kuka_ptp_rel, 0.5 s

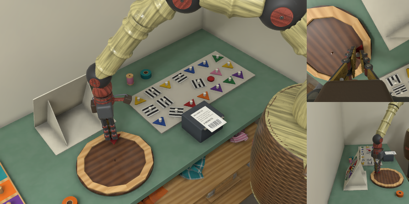R joints -20 47 27 70 -1 36 -19, 665 230 63, 0 -1 -100, 64 -77 1, 10. Torso joints 369. Camera -24 866 1066, 44 -58 -68, -82 -57 -5

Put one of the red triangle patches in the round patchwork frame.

PTP_REL {A1 -0.22, A2 0.35, A3 -0.14, A4 -0.38, A5 -0.04, A6 0.20, A7 0.25}
GRIP(6.8)
